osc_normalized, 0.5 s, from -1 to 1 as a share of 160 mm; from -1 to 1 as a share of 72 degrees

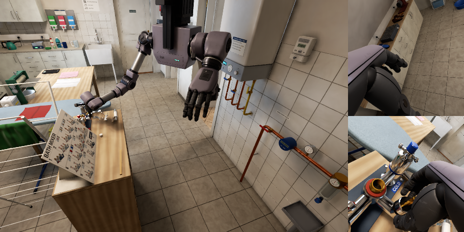R 465 -497 94, 1 -3 -100, -52 -85 2, 37, tips 15 21 124, 23 74 126, 5 73 125, -11 40 66, -27 38 59. L 592 425 530, 0 0 -100, -100 0 0, 96, tips 15 12 123, 26 -105 124, 5 -106 125, -16 -106 122, -40 -102 103. Base. Camera 1061 607 831, -72 -41 -57, -51 86 3

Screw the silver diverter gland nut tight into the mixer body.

[-0.060, -0.048, 0.007, 0.026, -0.015, -0.210, 0.22, 0.000, 0.000, 0.000, 0.000, 0.000, 0.000, 0.000, 0.000, 0.000, 0.000, 0.000, 0.000, 0.000, 0.000, 0.000, 0.000, 0.000, 0.000, 0.000, 0.000, 0.000, -1.00, 0.000, 0.000, 0.000, 0.000, 0.000, 0.000, 0.000, 0.000, 0.000, 0.000, 0.000, 0.000, 0.000, 0.000, 0.000, 0.000, 0.000, 0.000]
